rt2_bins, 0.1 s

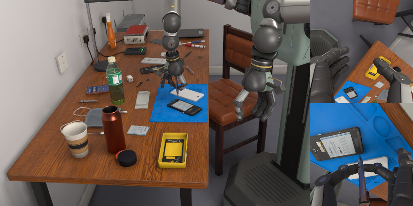R 446 -240 65, -10 -2 -99, 24 -97 0, 5, tips 0 -13 129, 23 81 144, 0 10 131, -23 81 144. L 472 291 216, 18 1 -98, 98 -2 18, 52, tips 0 36 145, 23 -34 146, 0 -34 146, -23 -34 146. Base. Camera 1056 971 770, -33 -80 -49, -90 42 -8

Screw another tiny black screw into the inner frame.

0 129 129 128 129 127 174 255 128 128 128 128 128 128 128 128 128 128 128 128 128 128 128 128 128 128 149 128 128 128 128 128 128 128 128 128 128 128 128 128 128 128
